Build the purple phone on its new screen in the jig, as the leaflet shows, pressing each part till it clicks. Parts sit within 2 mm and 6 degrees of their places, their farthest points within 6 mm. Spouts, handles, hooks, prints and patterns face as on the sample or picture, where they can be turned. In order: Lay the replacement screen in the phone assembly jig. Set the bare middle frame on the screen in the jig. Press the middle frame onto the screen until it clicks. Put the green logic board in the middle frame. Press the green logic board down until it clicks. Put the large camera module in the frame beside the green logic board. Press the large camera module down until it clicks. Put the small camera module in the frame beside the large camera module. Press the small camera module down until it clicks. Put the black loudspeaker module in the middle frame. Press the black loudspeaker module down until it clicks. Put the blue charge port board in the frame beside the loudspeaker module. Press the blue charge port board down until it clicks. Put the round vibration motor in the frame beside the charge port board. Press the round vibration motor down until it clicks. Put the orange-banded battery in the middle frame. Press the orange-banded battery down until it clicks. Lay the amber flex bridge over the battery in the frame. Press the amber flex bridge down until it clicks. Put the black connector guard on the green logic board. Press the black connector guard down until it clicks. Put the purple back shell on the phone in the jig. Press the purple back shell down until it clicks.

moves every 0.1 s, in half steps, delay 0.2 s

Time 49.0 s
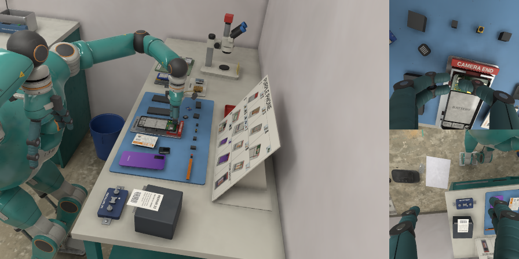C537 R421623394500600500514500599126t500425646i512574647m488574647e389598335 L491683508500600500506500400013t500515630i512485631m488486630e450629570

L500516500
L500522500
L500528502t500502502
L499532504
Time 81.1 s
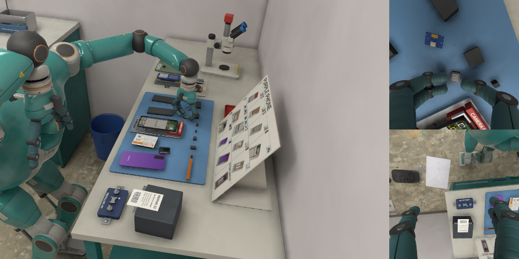C537 R421623394500600500514500599126t500425646i512574647m488574647e388598335 L502689523499600501575502434021t500519629i512482630m488482631e448630573

L500500500
hold
Lt500496500i500504500m500504500
Lt500495500i500505500m500505500
Lm500505500
Lt500497500i500505500m500505500
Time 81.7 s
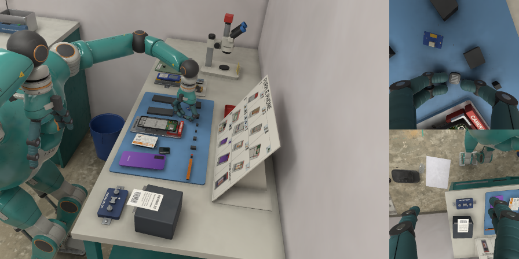C537 R421623394500600500514500599126t500425646i512574647m488574647e388598335 L502690523499600501575502434018t500518629i512483630m488483631e448630573

Lt500501500i500501500m500500499
Lt500499499i500502499m500501499
Li500502498
Lt500497498i500503498m500502499
Lt500497499
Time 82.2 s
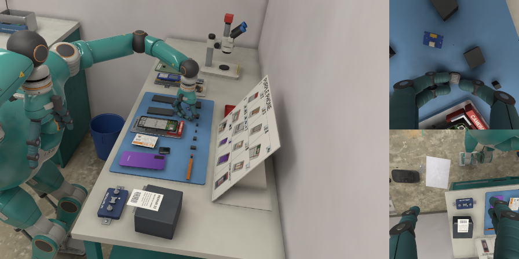C537 R421623394500600500514500599126t500425646i512574647m488574647e388598335 L502690523499600501575502434013t500516629i512485631m488487630e448630573

Li500504499
Lm500501500
hold
L500498500
L500494500
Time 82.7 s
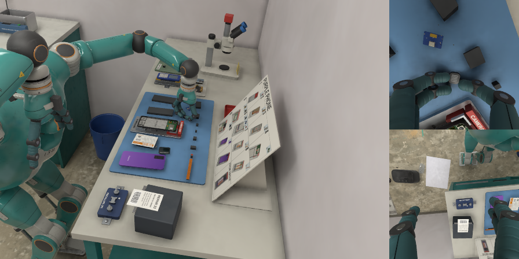C537 R421623394500600500514500599126t500425646i512574647m488574647e388598335 L502690523499600501575502434012t500515629i512485631m488489629e448630573

L500478500500496500500
L496460499500488502500
L483446493502478502500
L462446484503468505500
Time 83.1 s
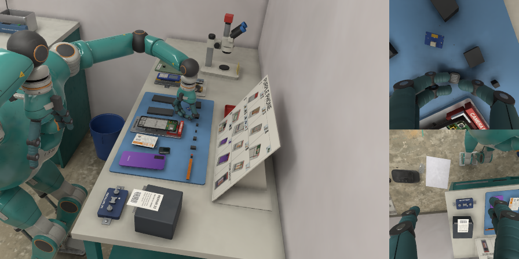C537 R421623394500600500514500599126t500425646i512574647m488574647e388598335 L501688523498600501576502435011t500515629i512485631m488489629e448630573

L442464476503464505500
L424486473503464507500
L418498469503464507500
L418500469503462507500
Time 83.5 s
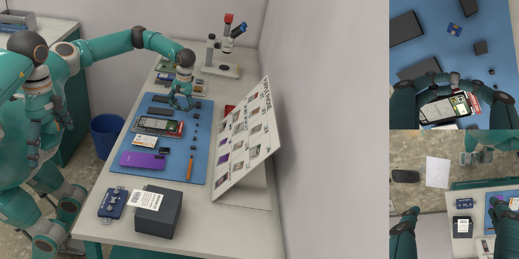C537 R421623394500600500514500599126t500425646i512574647m488574647e388598335 L494678520496600502588505452011t500515629i512485631m488489629e446625574

L418500469503462507500
L420500470503462507500
L420504470503464507500e495490505
L426510471501466506500
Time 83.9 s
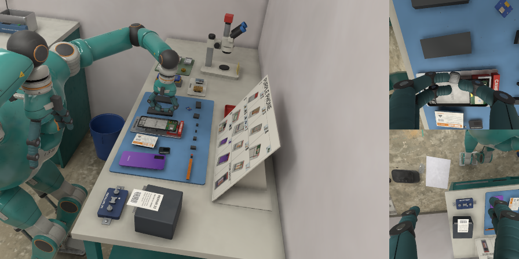C537 R421623394500600500514500599126t500425646i512574647m488574647e388598335 L473677513490599503598510482011t500515629i512485631m488489629e444624577

L453520482501474504500
L477528491502484502500
L493518496
L498506500t500497499i500505498m500501500
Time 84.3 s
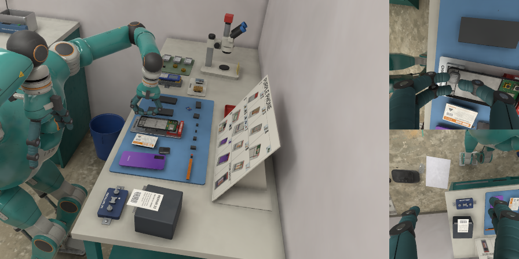C537 R421623394500600500514500599126t500425646i512574647m488574647e388598335 L461680508487599501599513503011t500515629i512485631m488489629e443623578

hold
hold
hold
L502504500500498500500
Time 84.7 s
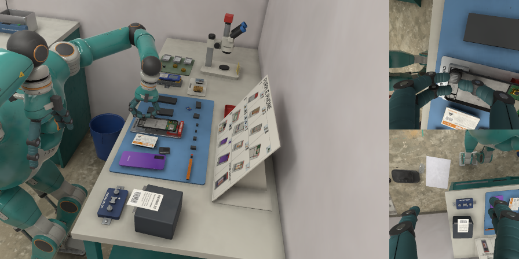C537 R421623394500600500514500599126t500425646i512574647m488574647e388598335 L460682507486599501599514505011t500515629i512485631m488490629e443624578

L502506500
L502506498
L502506498
L500506500
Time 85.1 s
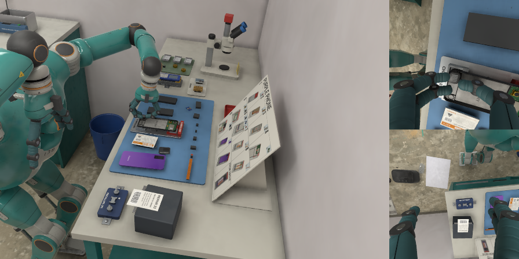C537 R421623394500600500514500599126t500425646i512574647m488574647e388598335 L460683508486599501599514506011t500515630i512485632m488490629e443625578

hold
hold
hold
hold
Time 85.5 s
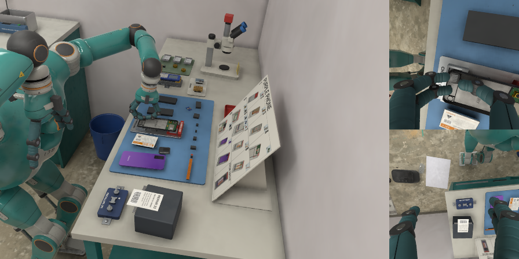C537 R421623394500600500514500599126t500425646i512574647m488574647e388598335 L460684507486599501599514506011t500515630i512485632m488490629e443625578

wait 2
Lt500498499i500503499
Lt500499500i500501500
L500502500t500502500i500498500m500498500
Lt500503500i500497500m500497500
L500500500m500497500
Li500498500m500497500
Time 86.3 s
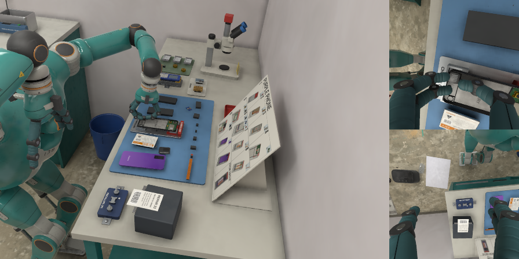C537 R421623394500600500514500599126t500425646i512574647m488574647e388598335 L460684507486599501599513506012t500516630i512485632m488489629e443625578

Lm500497501
Li500500499m500497501
Li500501499
Lm500498501
hold
Lt500499500
hold
L498496500500500498500
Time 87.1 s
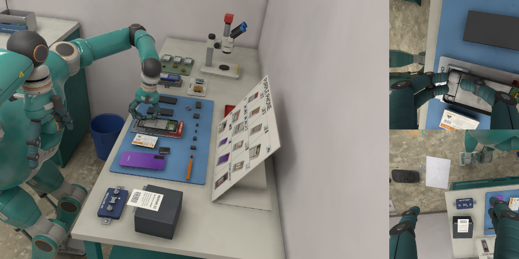C537 R421623394500600500514500599126t500425646i512574647m488574647e388598335 L460684507486599501599514506018t500518630i512483631m488484631e443625578

L494490501500502492500
L489488504498504487500
L482492509497506483500
L482500509497506483500
L487506505
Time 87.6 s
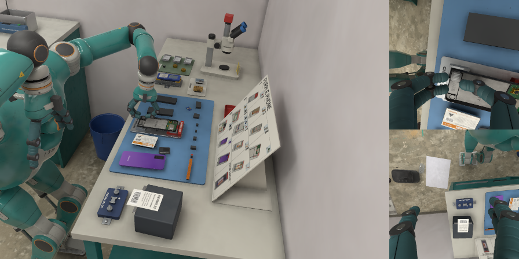C537 R421623394500600500514500599126t500425646i512574647m488574647e388598335 L459682508492600501600508505017t500517630i512483631m488484631e442624579

L494508501501500496500
L500506502500500498500
hold
hold
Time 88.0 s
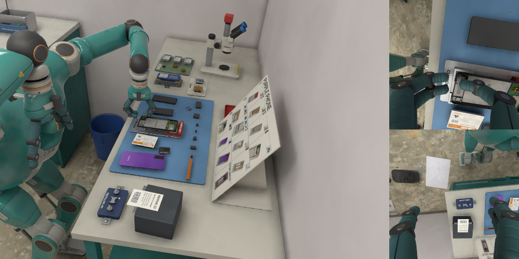C537 R421623394500600500514500599126t500425646i512574647m488574647e388598335 L456683509500600500600500502017t500517630i512483631m488484631e439623582

hold
hold
L502500498
L504502499
hold
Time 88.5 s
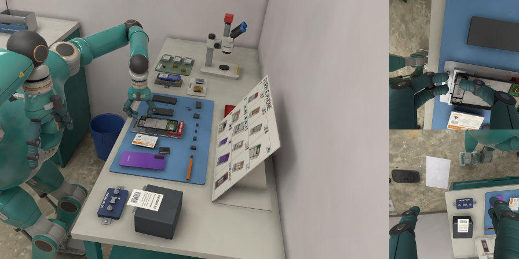C537 R421623394500600500514500599126t500425646i512574647m488574647e388598335 L456683509500600500600500502017t500517630i512483631m488484631e438623582

hold
hold
L500502502
L500508502
L500516500
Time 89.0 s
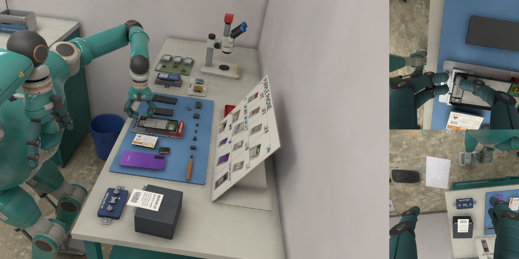C537 R421623394500600500514500599126t500425646i512574647m488574647e388598335 L457683509500600500600500502017t500517630i512483631m488484631e439623582

L500522500
L498526500t500501502
L496530499t500503504
L494534501
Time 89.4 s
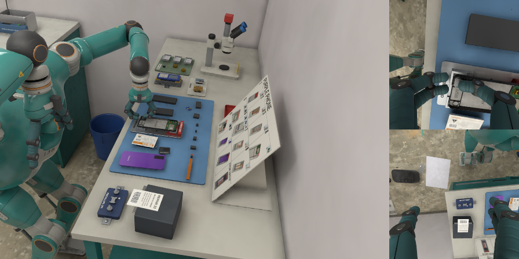C537 R421623394500600500514500599126t500425646i512574647m488574647e388598335 L458685509502600500600498502015t500515626i512483631m488484631e439624582

L492532500t500506508
Lt500507511
Lt500508512m500499501
L492526500t500508513
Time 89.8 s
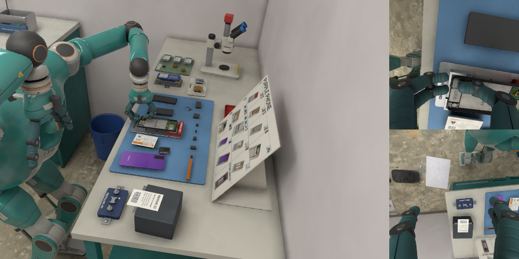C537 R421623394500600500514500599126t500425646i512574647m488574647e388598335 L458686509503600499600497502014t500514622i512483631m488484630e439624582

L492514500t500510514
L492498500t500511514
L494482501t500511512
L498470500t500510510
L502468500t500507505
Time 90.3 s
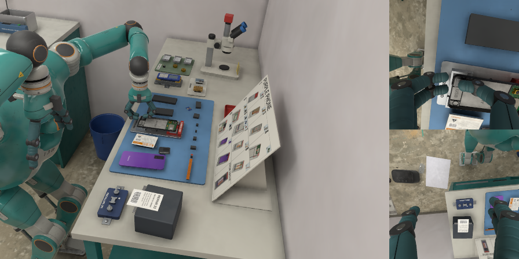C537 R421623394500600500514500599126t500425646i512574647m488574647e388598335 L457684509502600500600498502016t500516629i512483631m488484631e438624582

L500472500t500497496
L500484500t500493493
Lt500493493
Lt500496496
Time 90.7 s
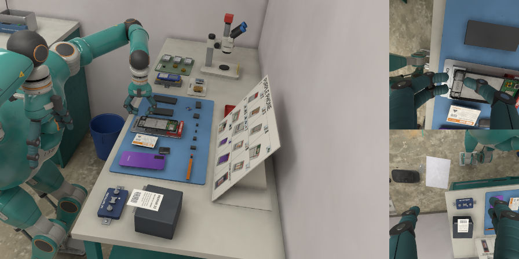C537 R421623394500600500514500599126t500425646i512574647m488574647e388598335 L457678509500600500600500502025t500525637i512483631m488483631e438621582

Lt500498498
hold
hold
L514502511500506500500t500499499i500501500m500501500
L534502523500514502500t500497498i500503499m500503499
